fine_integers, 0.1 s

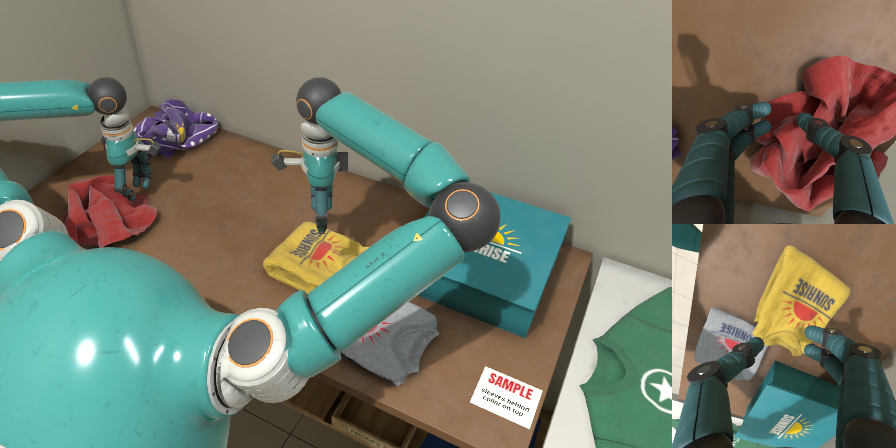R 434 -125 164, 0 0 -100, 87 50 0, 45, tips 0 -31 146, 12 31 147, -12 31 146. L 425 346 44, 2 0 -100, -96 -29 -2, 28, tips 0 23 145, 12 -22 147, -12 -22 147. Base. Camera -275 -545 897, 64 35 -68, 48 -88 0
43449,-12509,16355,-15716,-27195,75,4476,0,-3129,14552,1151,3057,14666,-1152,3056,14650,42490,34579,4397,-25122,18733,-274,2810,0,2289,14549,1152,-2235,14664,-1151,-2227,14663,0,0,0

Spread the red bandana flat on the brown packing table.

43462,-12516,16347,-15716,-27193,75,4496,0,-3146,14551,1152,3036,14658,-1151,3035,14642,42453,34447,2997,-25192,18570,-268,2801,0,2320,14558,1152,-2142,14621,-1151,-2221,14668,-5,16,0
